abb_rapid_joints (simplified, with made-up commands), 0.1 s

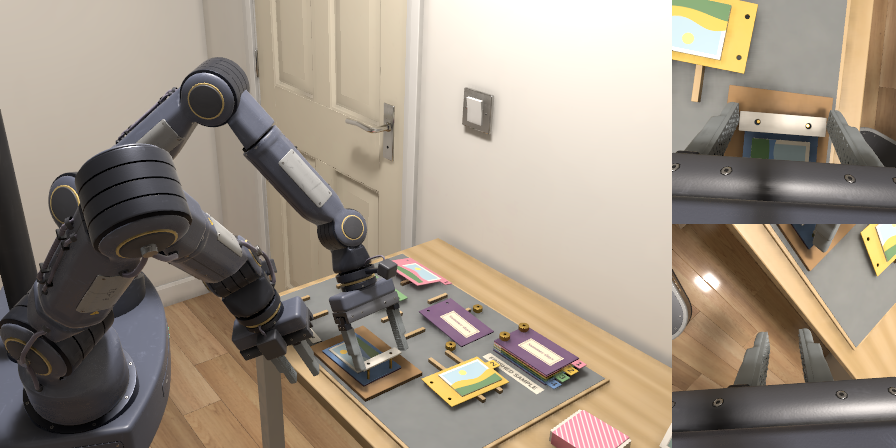R joints 35 30 52 138 -97 42 -165, 387 -162 123, 43 5 -90, 88 -23 41, 28. L joints -36 61 -25 89 53 28 92, 537 -68 64, 20 -44 -88, -91 -42 0, 84. Torso joints 534. Base. Camera 270 -1051 805, 17 88 -44, 98 -20 -2
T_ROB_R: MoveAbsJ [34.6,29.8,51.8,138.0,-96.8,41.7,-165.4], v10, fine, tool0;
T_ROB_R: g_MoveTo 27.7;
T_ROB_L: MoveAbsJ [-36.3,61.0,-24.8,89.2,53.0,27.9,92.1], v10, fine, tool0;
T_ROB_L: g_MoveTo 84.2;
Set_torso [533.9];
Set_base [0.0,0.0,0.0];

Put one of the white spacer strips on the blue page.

T_ROB_L: MoveAbsJ [-35.3,61.9,-23.8,89.0,53.6,26.8,90.9], v60, fine, tool0;
T_ROB_L: g_MoveTo 75.0;
